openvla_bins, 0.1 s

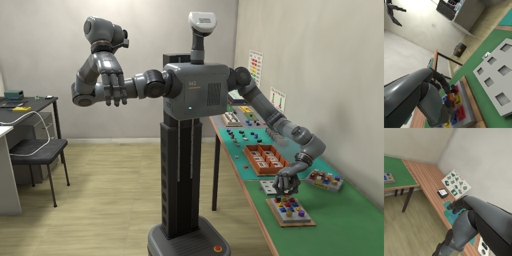R -238 -98 880, -2 94 34, 47 31 -83, 96, tips 17 -13 122, 29 106 123, 6 107 125, -18 107 121. L 357 255 1076, -7 99 -8, 96 9 28, 4, tips 17 -30 108, 25 -57 109, 6 -44 66, -13 -42 58. Base. Camera 644, 2 -94 -34

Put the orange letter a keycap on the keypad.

128 128 128 128 128 128 255 128 128 128 128 128 128 128 128 128 128 128 128 127 130 128 128 128 128 0 129 127 128 128 128 128 128 128 128 128 128 128 128 128 128
